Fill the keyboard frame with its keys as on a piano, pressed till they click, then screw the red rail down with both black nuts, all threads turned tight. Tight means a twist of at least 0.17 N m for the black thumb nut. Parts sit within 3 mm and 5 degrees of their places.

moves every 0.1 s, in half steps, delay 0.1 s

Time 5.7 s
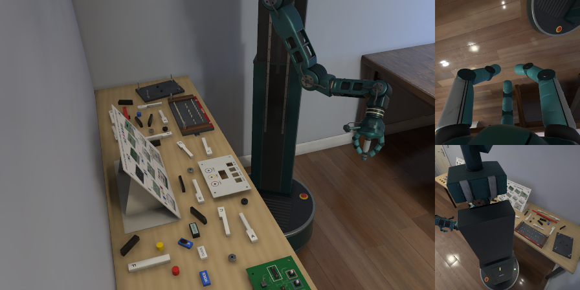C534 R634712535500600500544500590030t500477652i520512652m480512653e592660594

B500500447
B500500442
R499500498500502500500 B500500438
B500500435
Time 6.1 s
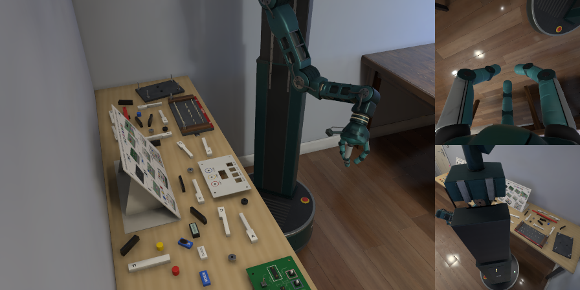C534 R615712525500600500558500581030t500477652i520512652m480512653e584660590

R499498502 B500500431
B500500427
B500500424
B500500421
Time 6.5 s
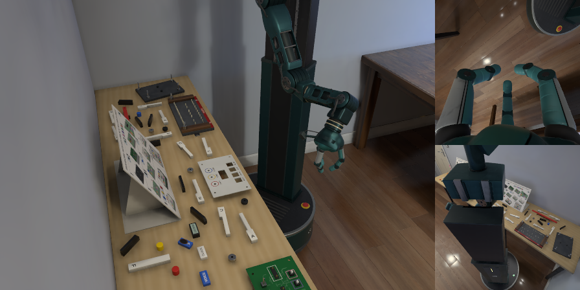C534 R590712517500600500574500567030t500477652i520512652m480512653e573659587

R498500499 B500500419
B500500417
B500500414
B500500413
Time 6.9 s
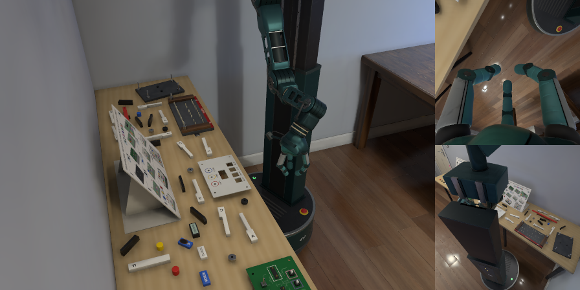C534 R558712514500600500588500547030t500477652i520512652m480512653e560659586

B500500412
B500500412
B500500412
B500500412
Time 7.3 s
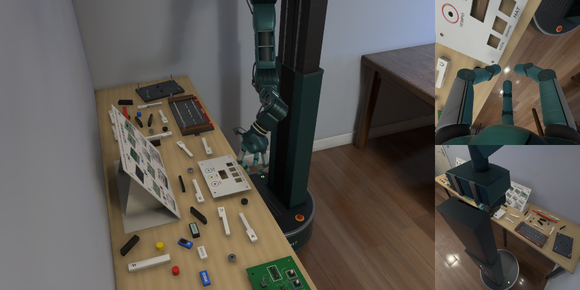C534 R525712519500600500597500523030t500477652i520512652m480512653e545660588

B500500413
B500500415
B500500416
B500500419
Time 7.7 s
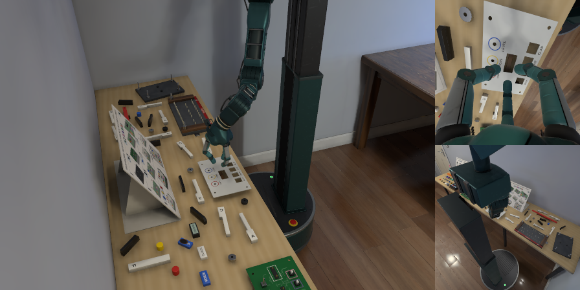C534 R495712532500600500600500497030t500477652i520512652m480512653e532660594

B500500421
B500500424
B500500427
B500500430
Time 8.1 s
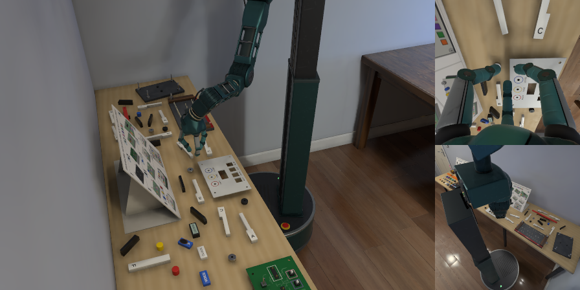C534 R471712551500600500597500474030t500477652i520512652m480512653e521660603

B500500434
B500500439
B500500443
R501500498 B500500447
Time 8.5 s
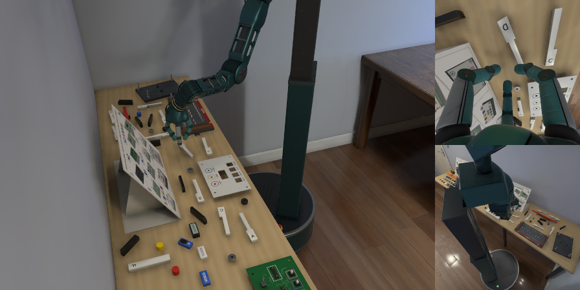C534 R456712570500600500590500456030t500477652i520512652m480512653e514660612

B500500452
B500500458
B500500464
B500500469
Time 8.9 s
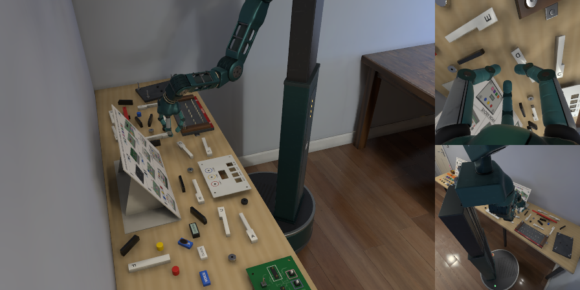C534 R447712585500600500583500444030t500477652i520512652m480512653e510659619

R502500499 B500500475
B500500481
B500500487
R500500500500498500500 B500500493
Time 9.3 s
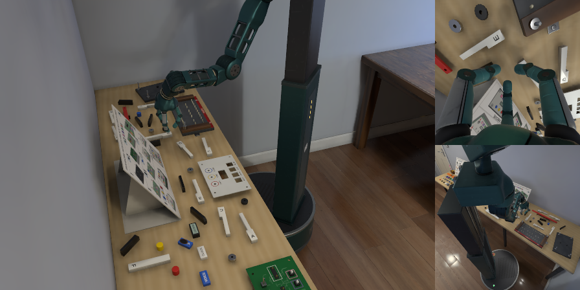C534 R443712593500600500579500439030t500477652i520512652m480512653e509659623

B502500498
B510500500
B522500501
B535500501
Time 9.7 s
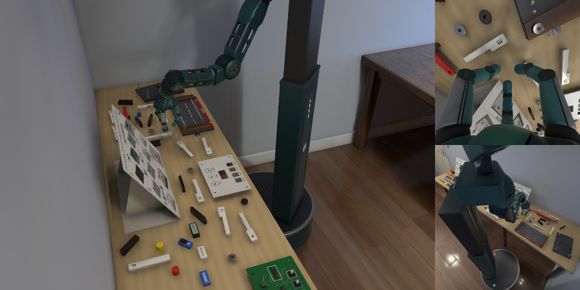C534 R441712595500600500579500439030t500477652i520512652m480512653e507660624

B546500501
B555500501
B561500501
B564500502
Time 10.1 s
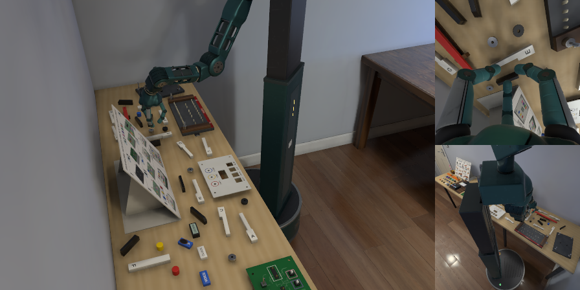C534 R422712604500600500579500439030t500477652i520512652m480512653e491660633

B565500502
B564500502
B560500501
B553500501
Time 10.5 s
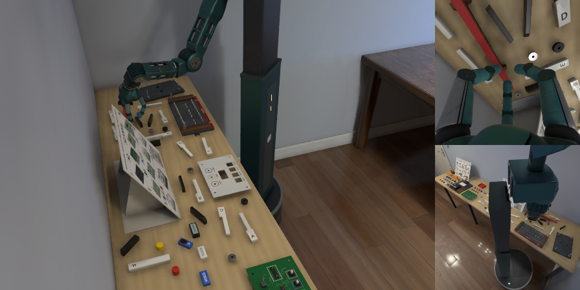C534 R398712616500600500579500439030t500477652i520512652m480512653e467660645

B546500501
R505498497 B535500501
B523500500
hold
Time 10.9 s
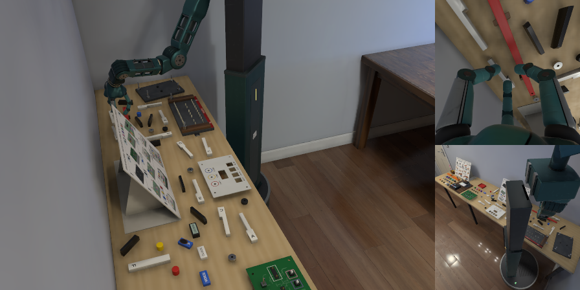C534 R382712624500600500580500440030t500477652i520512652m480512653e449660654

hold
hold
hold
hold
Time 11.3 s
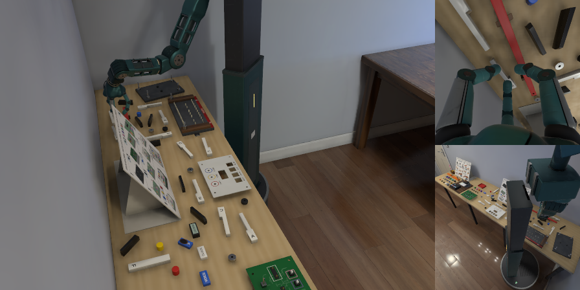C534 R382712624500600500580500439030t500477652i520512652m480512653e447660655

hold
R491490495
R486482484500498500500
R477504471
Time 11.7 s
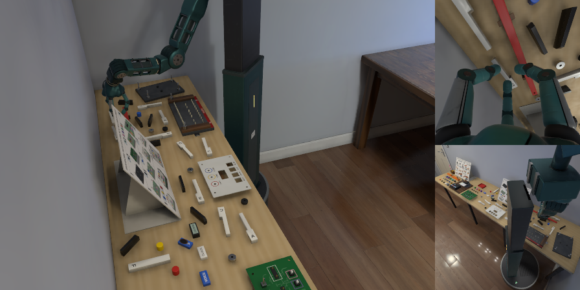C534 R380711624500600500580500440030t500477652i520512652m480512653e447659655

R469534462500496500500
R472544467
R482540476500498500500
R493534488
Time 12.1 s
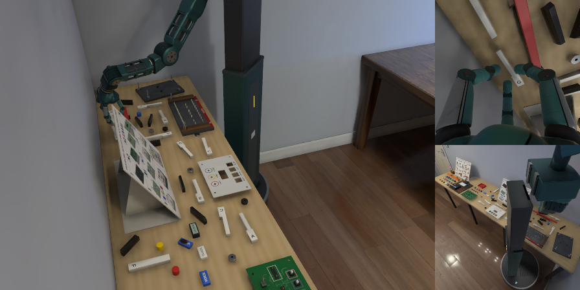C534 R375717617500600500581500441030t500477652i520512652m480512653e440653649

R500524494499498502500
R501514498
hold
R498502499
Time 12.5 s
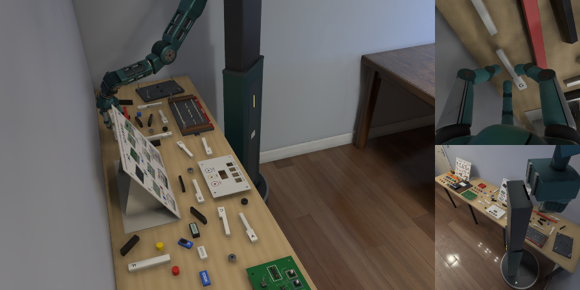C534 R374721616500600500582500442030t500477652i520512652m480512653e438650647

hold
hold
hold
hold
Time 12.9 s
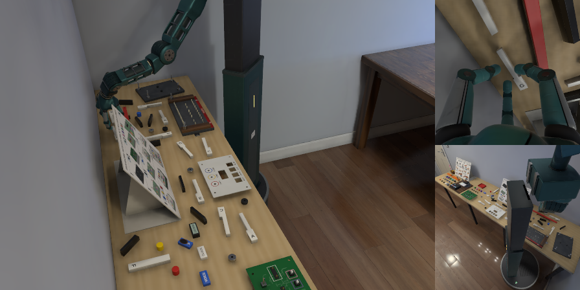C534 R374722616500600500581500442030t500477652i520512652m480512653e438650647

hold
R499508502
R497518503
R498526501500502500500
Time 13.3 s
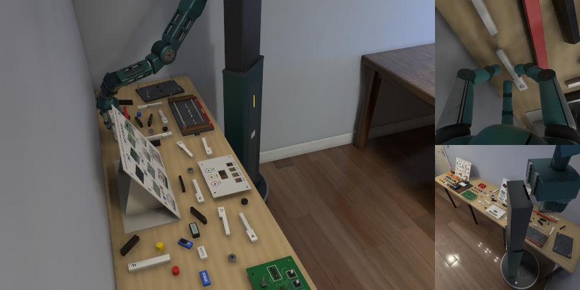C534 R374723616500600500582500442030t500477652i520512652m480512653e438650647

R498528499
R500526500
R499520502
R500510500
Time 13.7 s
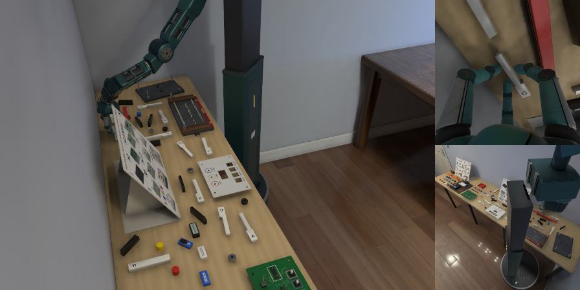C534 R374728616500600500581500441030t500477652i520512652m480512653e436648645

R500504500
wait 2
Rt500502500i498499500m503499500
Rt500505500i496497500m504497500
hold
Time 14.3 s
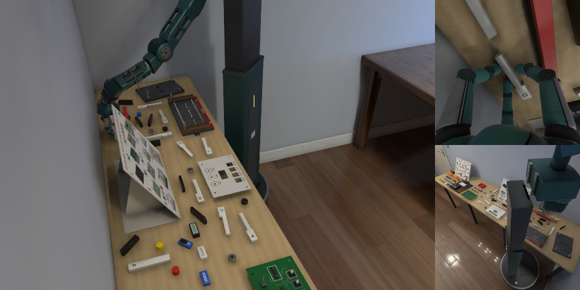C534 R374729616500600500581500441028t500478652i520511653m481511653e435647645

Rt500505500i495497500m505497500
Rt500501500i498499499m503499499
Rt500505498i493496497m507496497
Rt500509495i488493493m512493493
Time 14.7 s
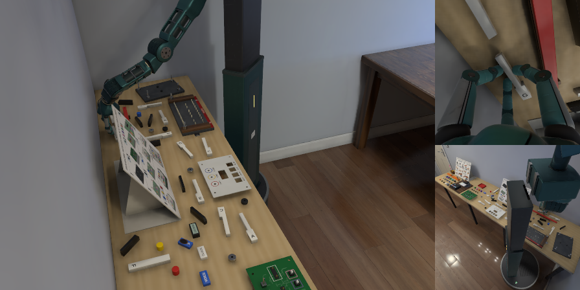C534 R374729616500600500581500441019t500482653i516509653m485509653e435647645

Rt500510495i486492493m513493493
R500498500
R500492500
R500482500
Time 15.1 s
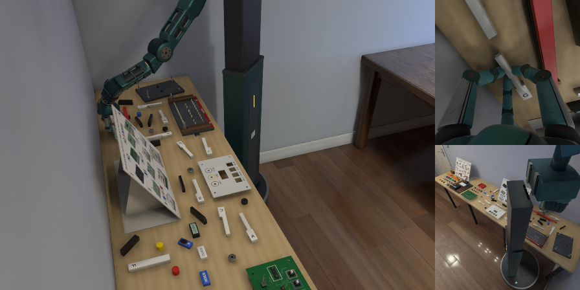C534 R374729616500600500581500441013t500486650i516509652m489507650e435647645

R500468500
R504458501500498500500
R516446500501492498500
R535440499501484498500
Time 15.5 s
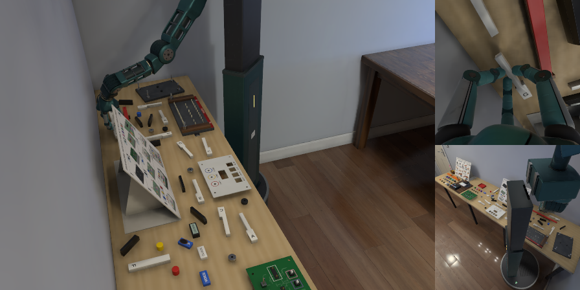C534 R374723616500600500581500442013t500487650i516509652m489506650e438650647

R568452500501468498500
R598470504501454498500
R622484511501446496500
R632488518503440497500
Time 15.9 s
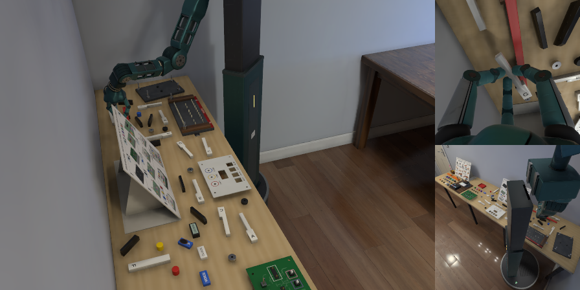C534 R387713616500600500592500461013t500487650i516509652m489506650e451661654

R636494525503436497500
R636498533502434499500
R634502541502434499500
R632506547503434497500
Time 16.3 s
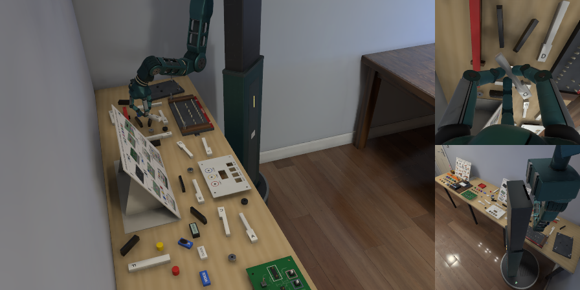C534 R415711621500600503600500505013t500487650i516509652m489506650e472671671

R631510553503434497500
R625514557503434497500
R611520557503438497500
R592526550501448498500
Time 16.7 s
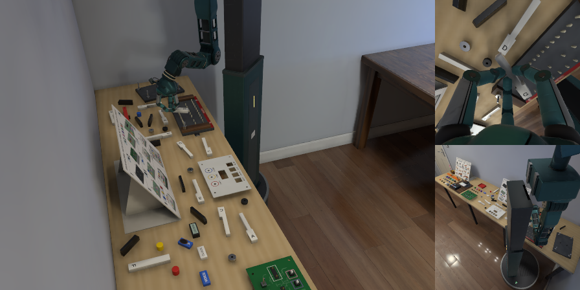C534 R443713632499600505586498551013t500487650i516509652m489506650e489672695

R563532534501464498500
R532534519501480498500
R512524508501490498500
R506510502
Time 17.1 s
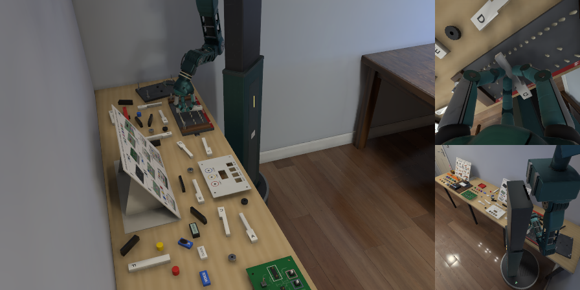C534 R457719640498600506568498573013t500487650i516509652m489506650e493668711

hold
hold
R498504501505502497500
R498506501507502496500
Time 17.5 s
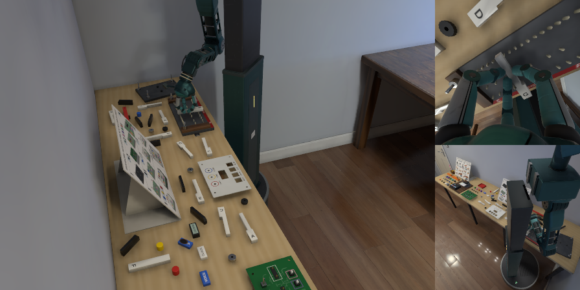C534 R458720640498600506567497574013t500487650i516509652m489506650e493667712

R496506499507502498500
R498508499
R500510500
R500512500
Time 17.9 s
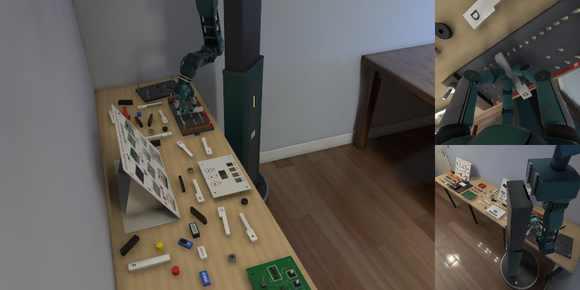C534 R457722641500599510568493573013t500487650i516509652m489506650e492668709

R500514500
R500514500
R500512500
R502512501
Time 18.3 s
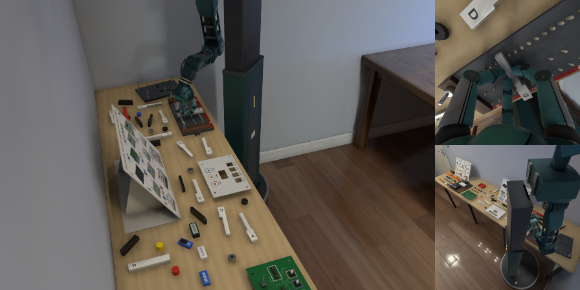C534 R457724641500599510568493573012t500487650i516509652m490506650e492668709

R502504501
R502496501
hold
hold
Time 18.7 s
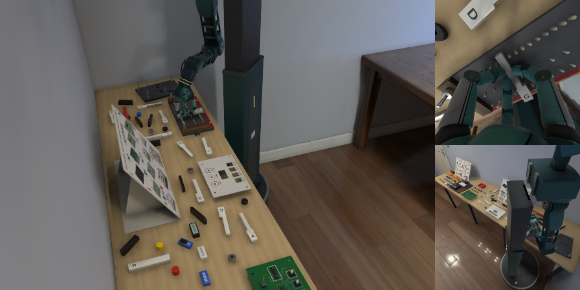C534 R457725641500599510568493573012t500487650i516509652m490506650e492668710

Rt500504498m508496496
Rt500501500i490495495m503498498
Rt500494502i498499498m496502501
R502498501t500490503i504502500m490506503
R502494499t500490502i504502500m490506503
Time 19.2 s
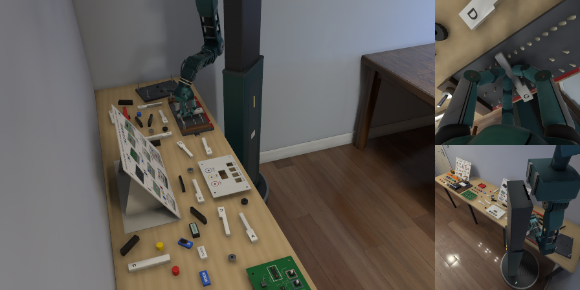C534 R457725641500599510568493573014t500486651i516509652m489506650e492668710

R502492499t500493501i504503500m490506502
Rt500497500i502501500m496502500
R498498499
Rt500501500m501499500
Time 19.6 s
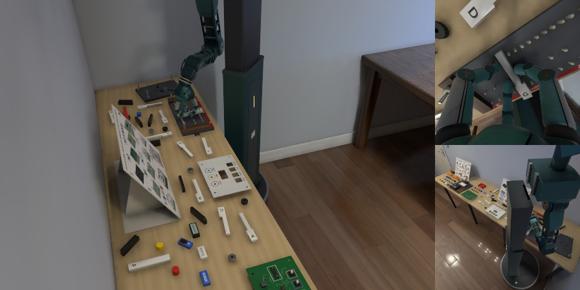C534 R457724641500599510568493573032t500476653i520512652m478512653e492668710

hold
R500498500
R500486500
R501476502
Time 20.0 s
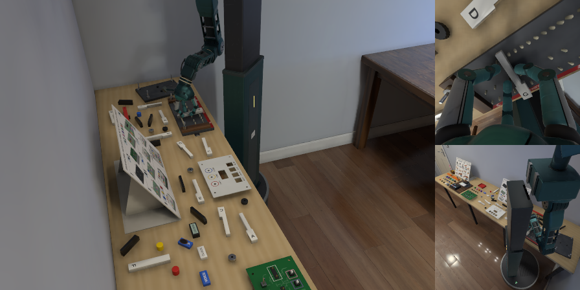C534 R457723641500599510568493573030t500477653i520512652m479512653e492668709

R510478515501498502500
R520488532
R523496537503498505500
R519500530
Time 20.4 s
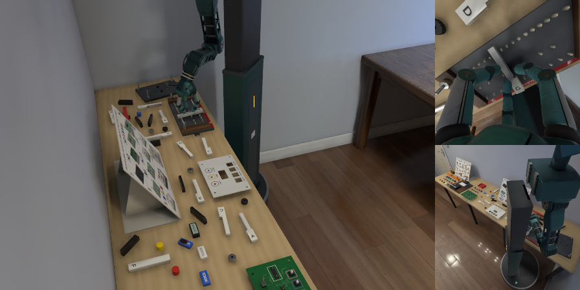C534 R460719645498599511567493574030t500477653i520512652m480512653e492667713

R510506515
R503512505
R500514500
R500514500
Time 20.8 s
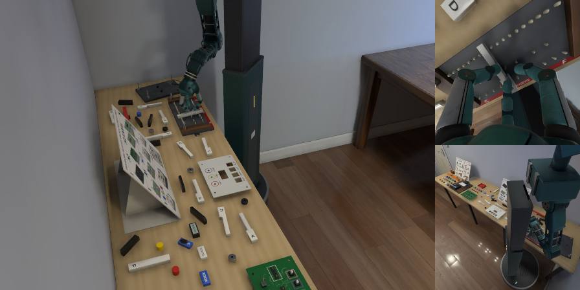C534 R462720648497599511567494574029t500477653i520512652m481511652e491665718

R499518502
R499520502m496502502
R499522502t500499500m496503503
R499524502502500501500m495503503
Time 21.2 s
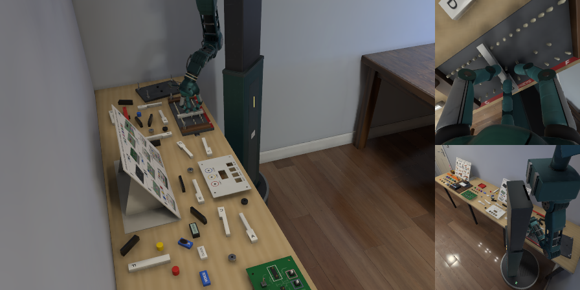C534 R462722647497599510567495574028t500478652i520512652m481511651e491665718

R499518504
R499518504t500496502m496502503
Rm496503503
hold
R499514504t500495503m495503504
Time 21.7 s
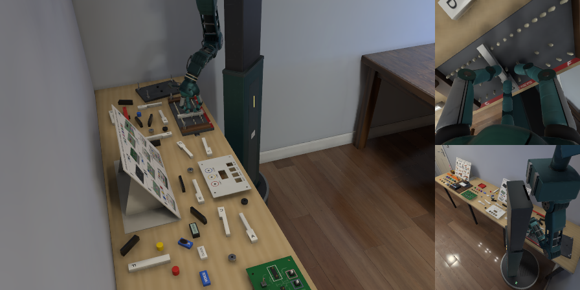C534 R462723647496599510567495574028t500479651i520512652m481511651e491665719

R497496503504502499500
R493474504504508499500t500494503m494503504
R479462502500522500500t500497501
R466460501498538501500t500501499m501499499
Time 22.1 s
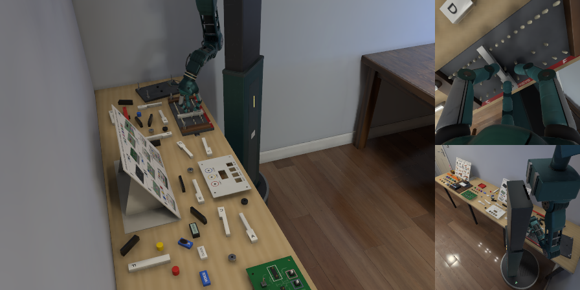C534 R461719648497599511570494571035t500474654i520512652m476514655e492665718

R452474501496556501500t500503498m503498497
R443486503496568501500
R437494503496574501500
R435496503496574501500
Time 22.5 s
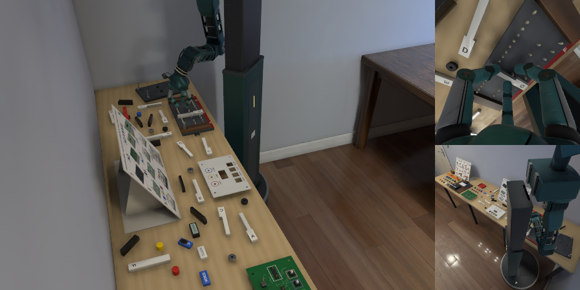C534 R450714649501600508594496535031t500476652i520512652m479512652e495668710

R434500505495574503500
R436502505496574505500
R439504504496574505500
R439508504498572506500
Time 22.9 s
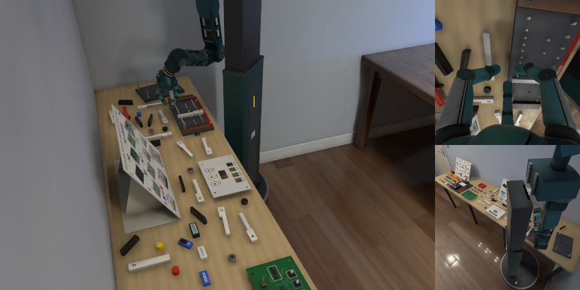C534 R437714649503600502598498481031t500477652i520512652m479512652e493671697

R447516504499562504500
R458522503499550504500
R473528501499534504500
R485528500501518502500
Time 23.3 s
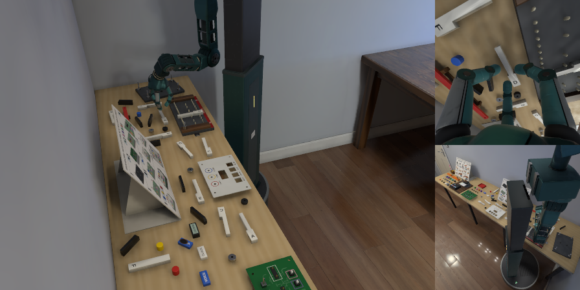C534 R426718650501600500581499442031t500477652i520512652m479512652e486673687

R494520500502508501500
hold
hold
hold
R499510504500502500500
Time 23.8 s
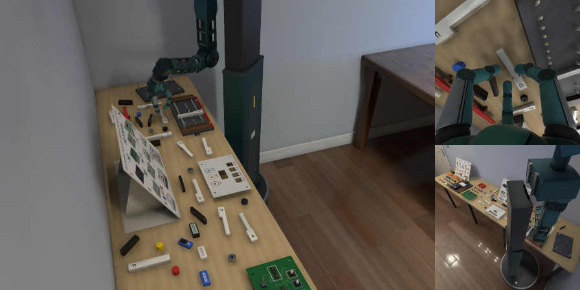C534 R425722650500600500578500437031t500477652i520512652m479512652e484673685

R498520506
R499528504499502502500
R498528501499502502500
R499526502
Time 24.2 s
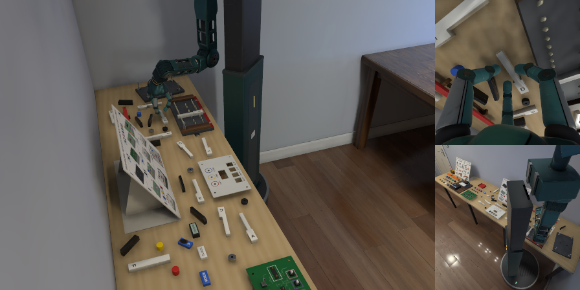C534 R425725651500600500577500436031t500477652i520512652m479512652e485673686

R500522500
R500512500
hold
R500500500
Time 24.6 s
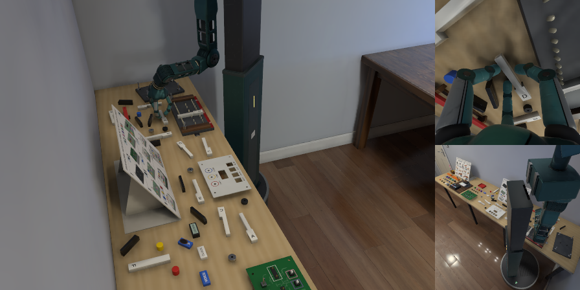C534 R425730651500600500577500436031t500477652i520512652m479512652e485673686

hold
Rt500502500i498499500m502499500
Rt500504500i496498500m504498500
hold
Rt500504500i496498500m504498500
Rt500504500i496498500m504498500
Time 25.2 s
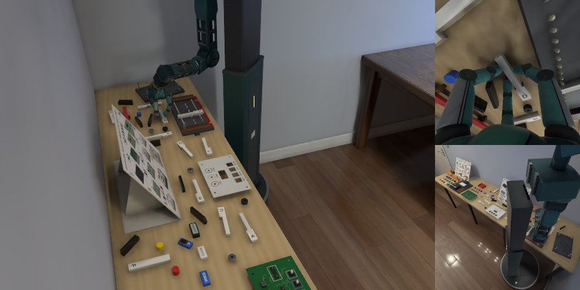C534 R425730651500600500577500436024t500480652i518510652m482510652e485673686

Rt500502499i496498498m503498498
Rt500505497i492495495m507496496
Rt500509495i487492492m512493493
hold
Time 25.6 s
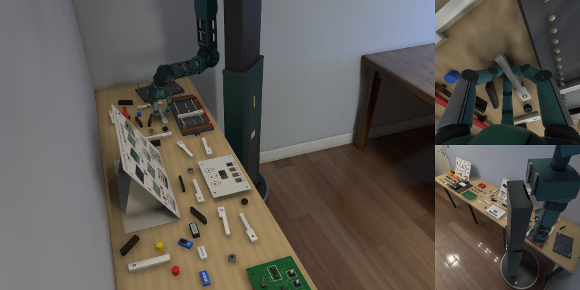C534 R425730651500600500577500436019t500482652i516509652m485509651e485673686

R500496500
R500484500
R500466500
R505444495500492500500
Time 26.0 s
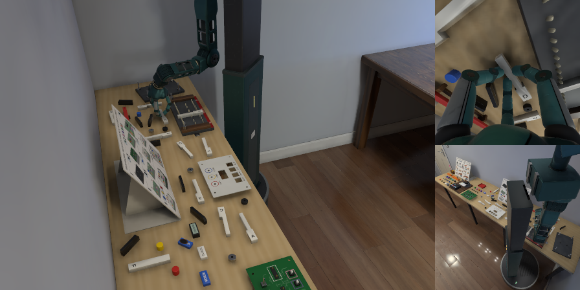C534 R425728651500600500577500436015t500485650i516509652m487507650e485673686

R516428488501482498500
R538442475501458498500
R559464460501432496500
R569482453503420497500
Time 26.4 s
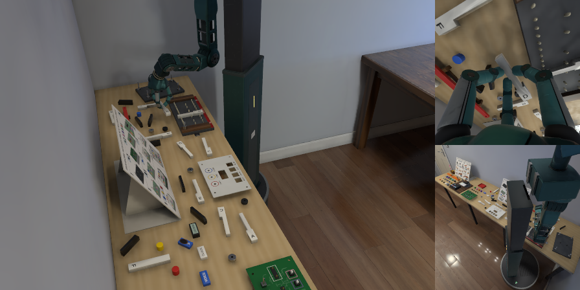C534 R428716648500600500586500448015t500485650i516509652m488507650e486673687

R570490451503418497500
R572496451501418496500
R570500451501418496500
R570504451502418499500
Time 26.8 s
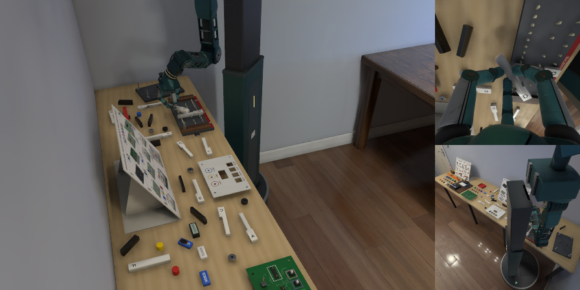C534 R443713638501600503600499505015t500485650i516509652m488507650e488672695

R569508453502420499500
R564516457501426498500
R554522463501438496500
R535530477501460498500
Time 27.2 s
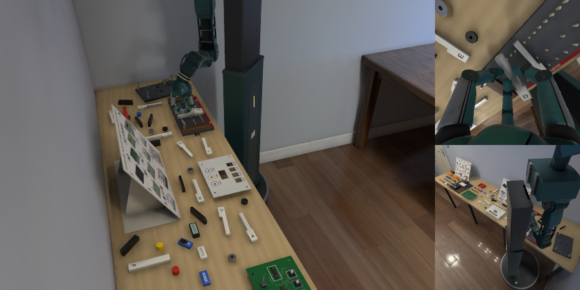C534 R457714628498600506581498559015t500485650i516509652m488507650e486671698

R518532488499480498500
R507524496499492498500
hold
R500502500500500500500
